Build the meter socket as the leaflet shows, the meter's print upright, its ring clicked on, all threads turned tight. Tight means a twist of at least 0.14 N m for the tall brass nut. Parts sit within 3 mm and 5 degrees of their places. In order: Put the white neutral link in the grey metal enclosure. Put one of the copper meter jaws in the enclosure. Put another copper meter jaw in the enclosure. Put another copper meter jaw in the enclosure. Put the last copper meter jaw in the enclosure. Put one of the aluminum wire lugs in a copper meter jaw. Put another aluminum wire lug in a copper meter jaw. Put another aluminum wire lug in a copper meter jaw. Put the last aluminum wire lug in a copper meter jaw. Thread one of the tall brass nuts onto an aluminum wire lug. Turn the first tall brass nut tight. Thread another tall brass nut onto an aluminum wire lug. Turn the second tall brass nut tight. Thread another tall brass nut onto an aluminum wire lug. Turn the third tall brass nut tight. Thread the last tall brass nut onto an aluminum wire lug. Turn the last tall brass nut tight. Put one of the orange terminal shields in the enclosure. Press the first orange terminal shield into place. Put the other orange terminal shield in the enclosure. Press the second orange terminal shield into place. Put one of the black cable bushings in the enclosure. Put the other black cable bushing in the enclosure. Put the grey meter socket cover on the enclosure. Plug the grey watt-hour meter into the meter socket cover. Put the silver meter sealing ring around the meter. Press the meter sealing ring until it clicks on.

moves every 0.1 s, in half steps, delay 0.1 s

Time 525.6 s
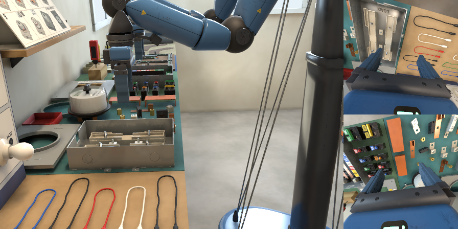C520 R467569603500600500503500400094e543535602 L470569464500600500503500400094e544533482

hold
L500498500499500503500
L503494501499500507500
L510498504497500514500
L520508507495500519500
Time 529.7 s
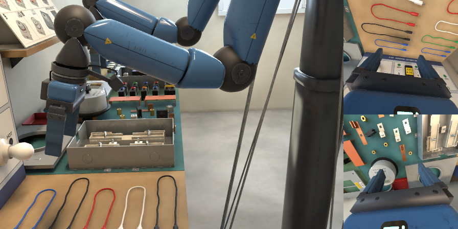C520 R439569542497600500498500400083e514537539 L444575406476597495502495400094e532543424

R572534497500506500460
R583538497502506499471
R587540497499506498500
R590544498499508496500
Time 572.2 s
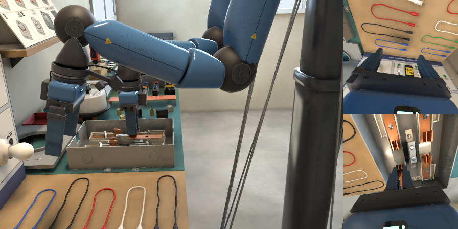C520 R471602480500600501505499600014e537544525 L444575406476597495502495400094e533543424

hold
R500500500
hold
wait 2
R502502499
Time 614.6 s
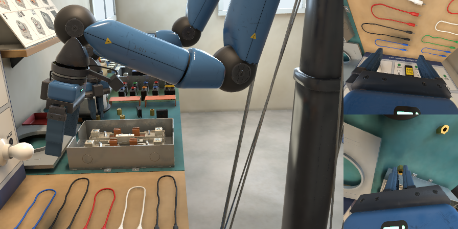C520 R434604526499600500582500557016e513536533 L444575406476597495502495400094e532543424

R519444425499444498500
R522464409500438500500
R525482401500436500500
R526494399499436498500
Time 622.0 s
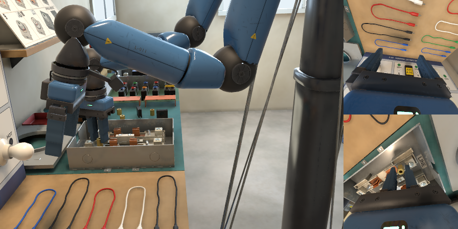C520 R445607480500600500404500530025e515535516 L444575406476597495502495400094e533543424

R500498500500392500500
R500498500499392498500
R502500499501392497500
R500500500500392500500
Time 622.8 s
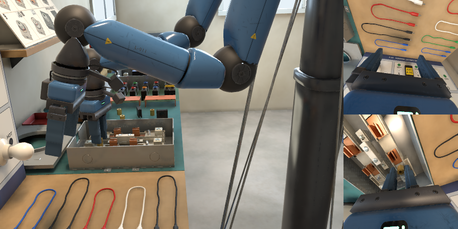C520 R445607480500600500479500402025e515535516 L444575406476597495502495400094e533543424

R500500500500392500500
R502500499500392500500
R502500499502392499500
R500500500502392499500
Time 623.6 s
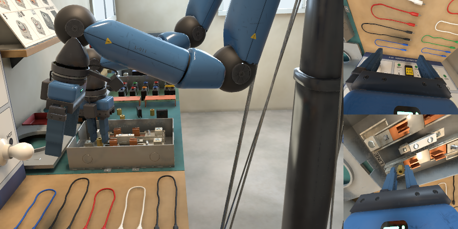C520 R445607480500600500599500488025e515535516 L444575406476597495502495400094e533543424

R500500500500392500500
R500500500500392500500
R500500500502398499500
R502500499502406499500
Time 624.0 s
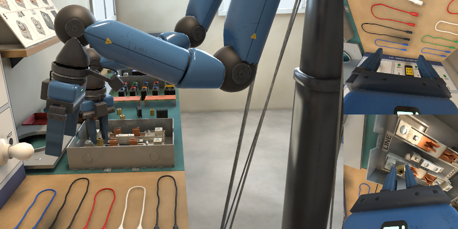C520 R445607480500600500582500557025e515535516 L444575406476597495502495400094e533543424

R500498500500430500500
R501498502500468500500
hold
R500500500
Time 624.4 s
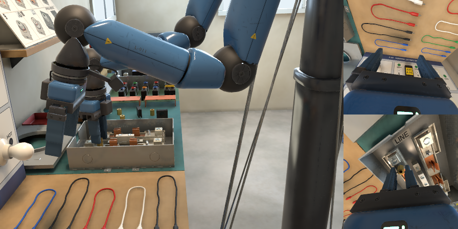C520 R445607480500600501535500594025e515535516 L444575406476597495502495400094e533543424

R500500500500500500475
hold
hold
hold
hold
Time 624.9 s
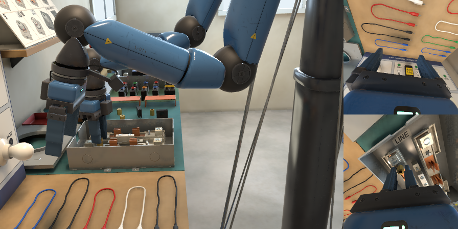C520 R445607480500600501534499594017e515535516 L444575406476597495502495400094e533543424

hold
R500500500500520500500
R500500500500556500500
R500500500500584500500
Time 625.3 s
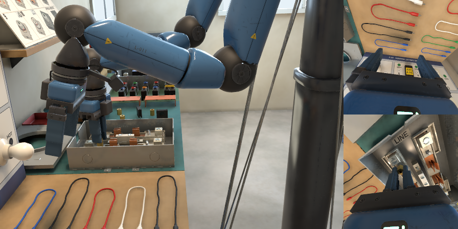C520 R445607480500600501540499592016e515535516 L444575406476597495502495400094e533543424

R500500500500600500500
R500500500498606501500
R500500500498608501500
R500500500500608500500
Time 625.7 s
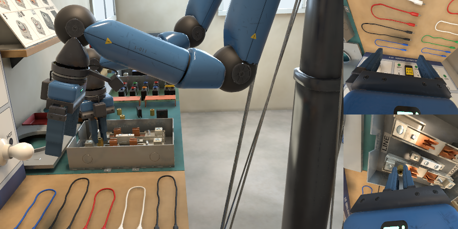C520 R445607480500600500591500542016e515534516 L444575406476597495502495400094e533543424

R500500500501608502500
R500500500501608502500
R500500500500608500500
R500498500500608500500
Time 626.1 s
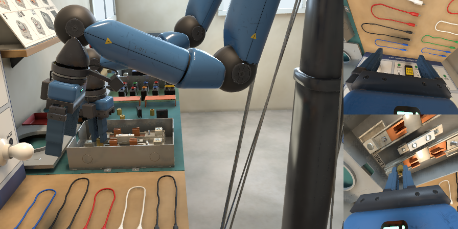C520 R445607480500600500592500461016e515534516 L444575406476597495502495400094e533543424

R500498500501608502500
R500498500501608502500
R500498500501608502500
R500498500501608502500
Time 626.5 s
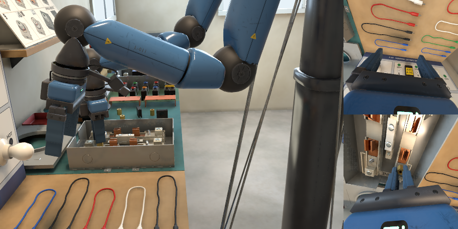C520 R445607480500600500534500406016e515534516 L444575406476597495502495400094e533543424

R500498500501608502500
R500498500500608500500
R500498500500608500500
R500498500501608502500
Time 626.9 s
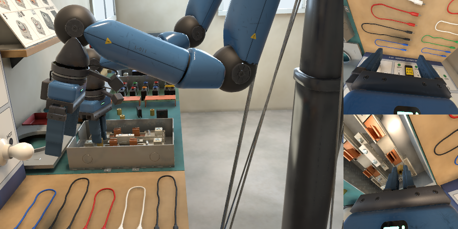C520 R445607480500600500453500411016e515534516 L444575406476597495502495400094e532543424

R500498500501608502500
R500498500500608500500
R500498500500608500500
R500498500501608502500
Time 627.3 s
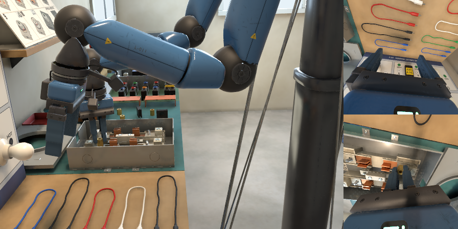C520 R445607480500600500403500475016e515534516 L444575406476597495502495400094e533543424

R500498500501608502500
R500498500500604500500
R500498500500594500500
R500498500501570502500
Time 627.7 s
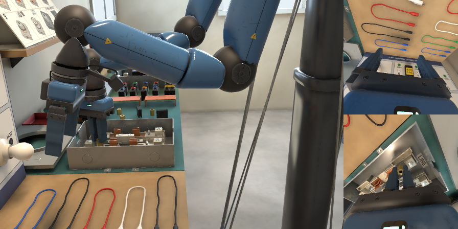C520 R445607480500600500415500553016e515534516 L444575406476597495502495400094e533543424

R500498500500532500500
hold
hold
hold
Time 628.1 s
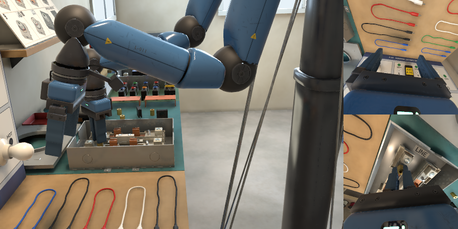C520 R445607480500600500436500577016e515535516 L444575406476597495502495400094e533543424

hold
R500496500
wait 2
R502496499501500502510
R502496499500500500509
R500496500500500500500
hold
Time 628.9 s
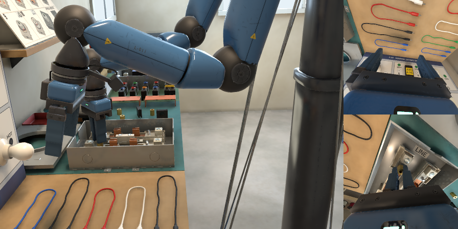C520 R445607480500600500436500577016e515535516 L444575406476597495502495400094e532543424

hold
hold
R503500501500480500500
R502500499500444500500
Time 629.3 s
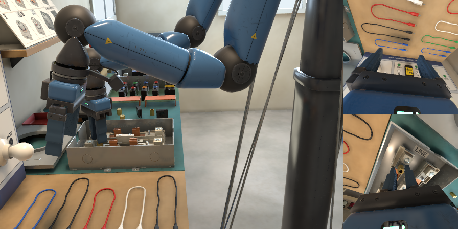C520 R445607480500600500436500577025e515535516 L444575406476597495502495400094e533543424

R500500500502416499500
R500500500502402499500
R500500500499394498500
R500500500499392498500
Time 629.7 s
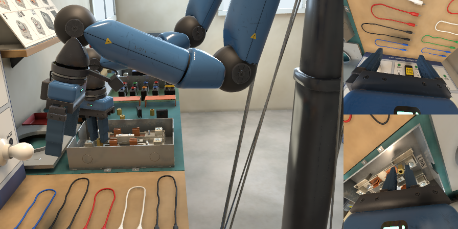C520 R445607480500600501404500530025e515535516 L444575406476597495502495400094e533543424

R501498502500392500500
R500498500500392500500
R500500500500392500500
R500500500500392500500
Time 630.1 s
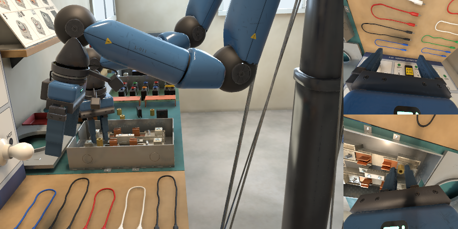C520 R445607480500600500409500458025e515535516 L444575406476597495502495400094e533543424

R502500499500392500500
R502498499500392500500
R500498500500392500500
R501500502502392499500
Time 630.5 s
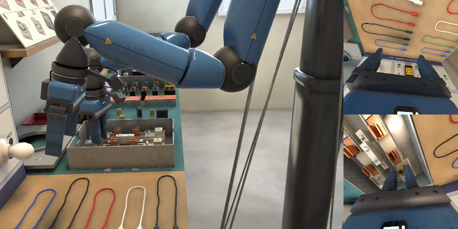C520 R445607480500600500469500405025e516535516 L444575406476597495502495400094e533543424

R501500502502392499500
R500500500499392498500
R500500500499392498500
R500498500500392500500
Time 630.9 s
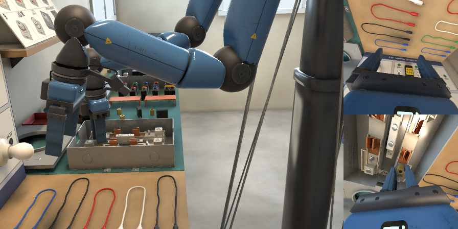C520 R445607480500600500558500419025e515535516 L444575406476597495502495400094e533543424

R500498500500392500500
R502500499500392500500
R500500500500392500500
R500500500500392500500
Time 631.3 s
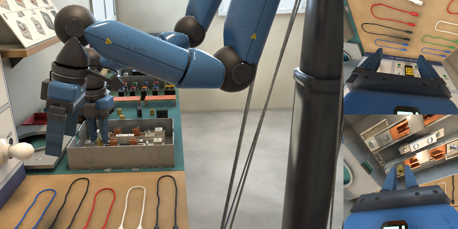C520 R445607480500600500598500478025e515535516 L444575406476597495502495400094e533543424

R500498500500392500500
R500498500500392500500
R500500500500398500500
R500500500500406500500
